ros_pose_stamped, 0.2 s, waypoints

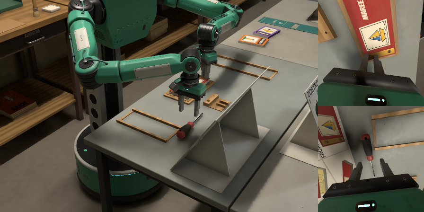R 691 -241 84, -1 2 -100, -98 -18 0, 54. L 519 91 48, 1 1 -100, -95 33 -1, 17. Base. Camera 1470 -1242 897, -58 62 -53, 73 68 0
right_pose: {position: {x: 0.6906, y: -0.2413, z: 0.0839}, orientation: {x: -0.769, y: 0.639, z: 0.009, w: 0.005}}
right_gripper: {position: 0.0538}
left_pose: {position: {x: 0.5185, y: 0.0914, z: 0.0478}, orientation: {x: -0.581, y: 0.814, z: 0.001, w: 0.007}}
left_gripper: {position: 0.0173}
base: {forward: 0.0000, left: 0.0000, turn_left: 0.000}

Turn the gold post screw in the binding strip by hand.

right_pose: {position: {x: 0.6904, y: -0.2412, z: 0.0841}, orientation: {x: -0.769, y: 0.639, z: 0.008, w: 0.005}}
left_pose: {position: {x: 0.5187, y: 0.0916, z: 0.0481}, orientation: {x: -0.582, y: 0.813, z: -0.001, w: 0.008}}
base: {forward: -0.0001, left: 0.0000, turn_left: 0.000}
